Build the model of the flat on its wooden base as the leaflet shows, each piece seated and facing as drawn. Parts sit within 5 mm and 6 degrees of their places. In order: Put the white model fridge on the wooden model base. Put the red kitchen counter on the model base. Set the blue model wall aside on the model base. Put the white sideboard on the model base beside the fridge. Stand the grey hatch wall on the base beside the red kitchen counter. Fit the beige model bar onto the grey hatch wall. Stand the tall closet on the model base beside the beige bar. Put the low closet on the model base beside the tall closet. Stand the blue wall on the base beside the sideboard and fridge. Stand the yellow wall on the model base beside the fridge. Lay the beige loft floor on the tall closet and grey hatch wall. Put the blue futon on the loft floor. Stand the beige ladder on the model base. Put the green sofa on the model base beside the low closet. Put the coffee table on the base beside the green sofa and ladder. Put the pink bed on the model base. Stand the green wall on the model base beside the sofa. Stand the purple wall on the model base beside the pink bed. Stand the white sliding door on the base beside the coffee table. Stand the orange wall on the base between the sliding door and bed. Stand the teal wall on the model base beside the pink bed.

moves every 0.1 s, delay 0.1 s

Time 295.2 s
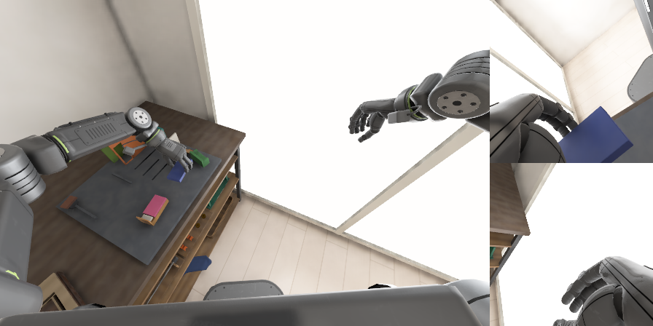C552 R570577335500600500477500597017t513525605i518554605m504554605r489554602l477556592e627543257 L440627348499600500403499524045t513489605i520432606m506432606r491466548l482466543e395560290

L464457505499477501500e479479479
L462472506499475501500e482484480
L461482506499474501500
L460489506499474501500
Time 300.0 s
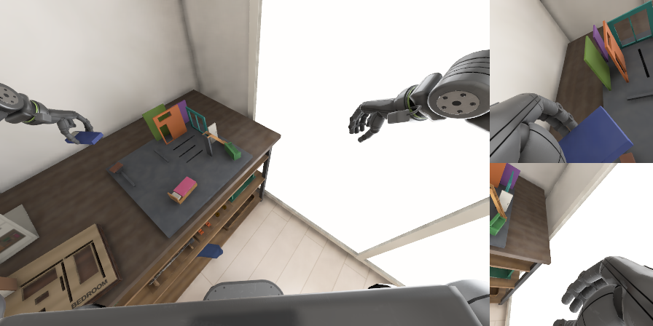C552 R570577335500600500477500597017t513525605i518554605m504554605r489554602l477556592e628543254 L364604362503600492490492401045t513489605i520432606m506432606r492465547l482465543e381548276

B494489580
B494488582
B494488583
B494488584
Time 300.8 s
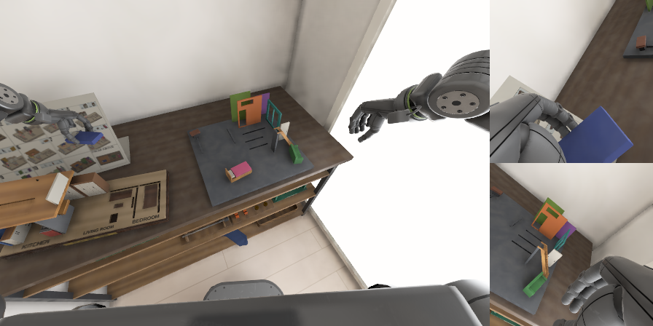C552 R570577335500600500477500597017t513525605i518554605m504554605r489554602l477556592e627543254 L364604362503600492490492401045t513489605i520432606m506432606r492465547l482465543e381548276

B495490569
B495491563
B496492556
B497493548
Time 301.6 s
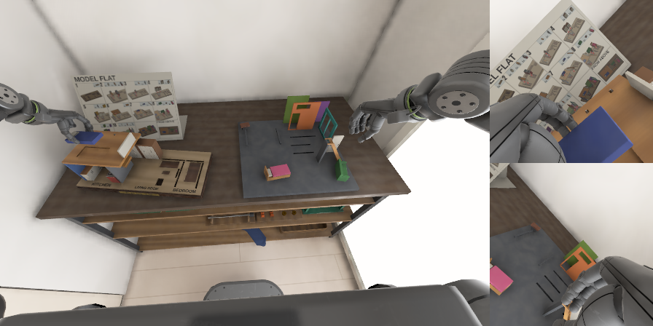C552 R570577335500600500477500597017t513525605i518554605m504554605r489554602l477556592e627543256 L364604362503600492490492401045t513489605i520432606m506432606r492465547l482465543e381548273

hold
hold
hold
hold
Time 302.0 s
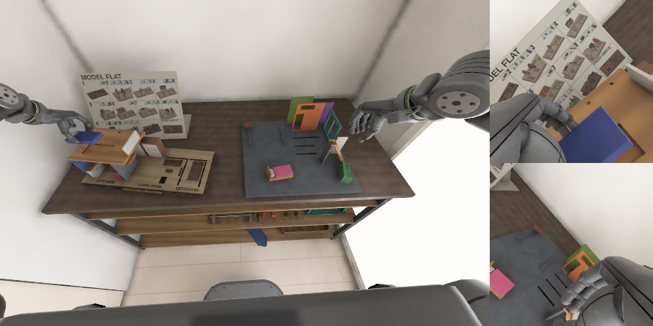C552 R570577335500600500477500597017t513525605i518554605m504554605r489554602l477556592e627543257 L364604362503600492490492401045t513489605i520432606m506432606r492465547l482465543e380549272

Lt502481497i500510498m499510498r500499500
hold
hold
L503509499501500500500
L505519500502500499500
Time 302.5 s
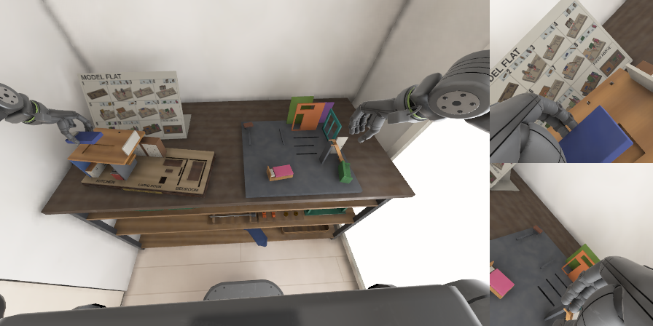C552 R570577335500600500477500597017t513525605i518554605m504554605r489554602l477556592e627543257 L364604362503600492490492401045t513490605i520432605m505432606r492464547l482465543e380548272

L505529500
L503531499
L501524499
hold
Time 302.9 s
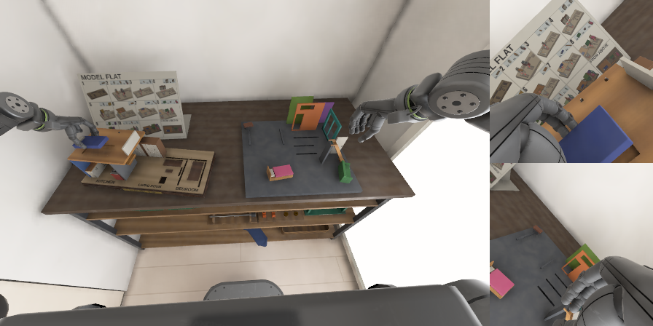C552 R570577335500600500477500597017t513525605i518554605m504554605r489554602l477556592e627543257 L365611362504600493490494401045t514490605i520432605m505432606r492464547l482465543e381552272

hold
hold
hold
hold
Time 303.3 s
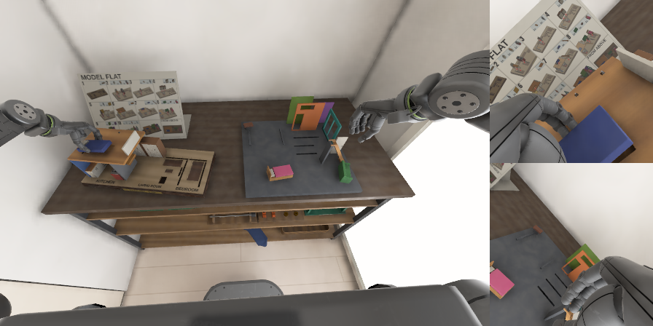C552 R570577335500600500477500597017t513525605i518554605m504554605r489554602l477556592e627543257 L365615362504600494490494401045t514490605i520432605m505432606r492464547l482465543e381553273

hold
hold
L500499498
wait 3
L501501499501501502500
L502503500501502504500
L502505500
L501506500500501503500
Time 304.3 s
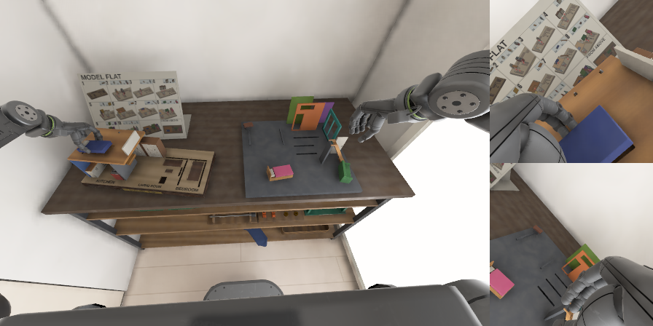C552 R570577335500600500477500597017t513525605i518554605m504554605r489554602l477556592e627543257 L365615362502600494489494401045t514490605i520432605m505432606r492464547l482465543e381553273

L501506499t500481497i499510499m500509498
L500505499
L499503500501500501500
L498502501502500501500
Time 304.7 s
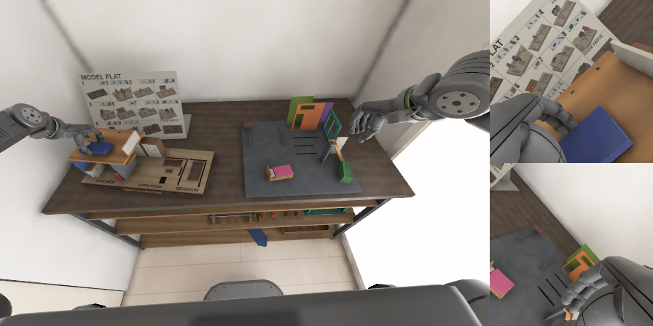C552 R570577335500600500477500597017t513525605i518554605m504554605r489554602l477556592e627543257 L365617362500600494488494401045t513489605i520432605m505432606r492464547l482465543e381554273

L499504500505500502500
L500506498508500503500
L501505497
L501503497505500502500
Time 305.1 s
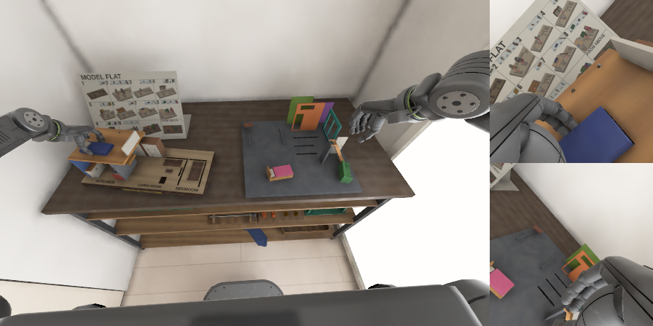C552 R570577335500600500477500597017t513525605i518554605m504554605r489554602l477556592e627543257 L365619363498600499489499401045t513490605i520432605m505432605r492464547l482465543e380555272

hold
hold
hold
hold
Lt501486498i499507499m499507499
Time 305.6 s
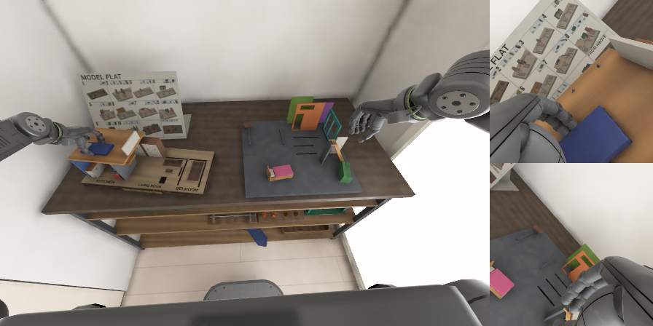C552 R570577335500600500477500597017t513525605i518554605m504554605r489554602l477556592e627543257 L365619363497600502489502401045t513490605i520432605m505432606r492464547l482465543e379555270

Lt500495500i500503500m500502500
Lt500501500i500499500m500499500
Lt500501500i500499500m500499500
Lt500502500i500498500m500498500
Lt500503500i500498500m500498500
Lt500506500i500495500m500495500r500500501l500500501
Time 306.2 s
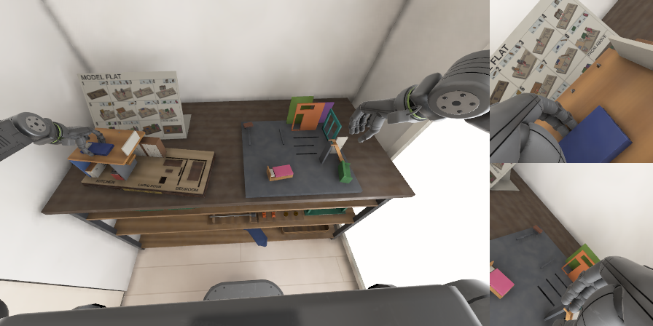C552 R570577335500600500477500597017t513525605i518554605m504554605r489554602l477556592e627543257 L365619363497600502489502401049t513491604i520430605m505430606r492464547l482465543e379555270

Lt500508500i500495500m500495500r500501504l500501503
Lt500508500r500501503l500501502
Lr500501505l500501504
L500499498r500501504
